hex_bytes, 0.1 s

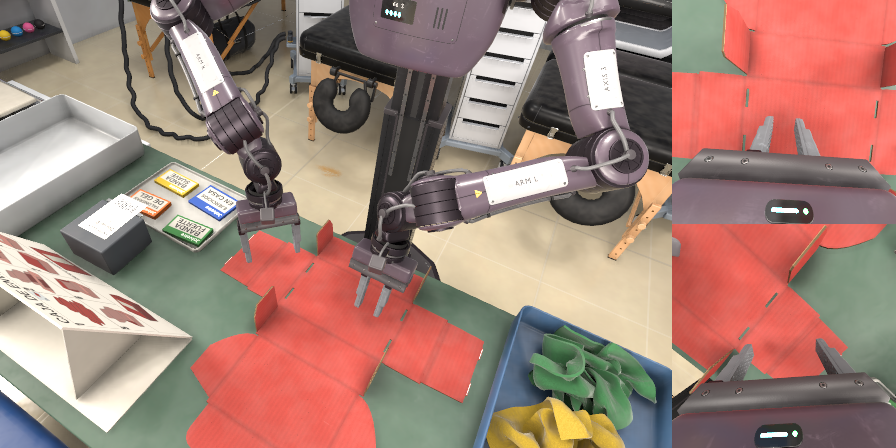R -90 671 558, 8 98 -19, -96 3 -29, 90. L 106 686 444, -17 94 -30, -87 0 49, 30. Base. Camera 1508, 4 72 69, 100 -6 0

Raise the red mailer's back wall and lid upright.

88487982E81A7A66991967F782780F8008008006D5800800800
